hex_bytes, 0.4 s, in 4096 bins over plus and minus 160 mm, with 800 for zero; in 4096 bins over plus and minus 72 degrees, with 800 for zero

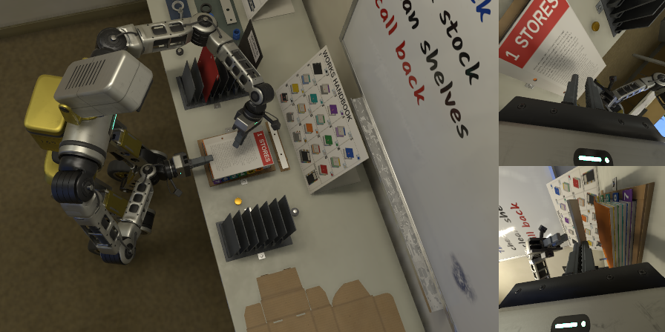R -21 1826 695, 96 -3 28, 3 100 2, 3. L 73 1757 730, -31 85 -43, -55 -53 -65, 15. Base. Camera 1916, 6 94 35, 100 -6 0

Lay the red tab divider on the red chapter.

8108638137988037ECFFF82C7E08A281C7CD7F8DD8800800800
